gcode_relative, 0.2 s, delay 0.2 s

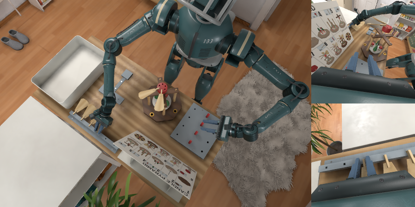R 712 -289 866, 70 -8 -71, -12 -99 0, 18. L 454 228 1069, 14 -87 -47, -99 -17 1, 29. Base. Camera 801 152 2078, -31 -17 -94, -48 88 -1

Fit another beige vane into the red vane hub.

T1 G91 G1 X0.0 Y-0.1 Z0.0 A0.0 B0.0 C0.5 S0.0
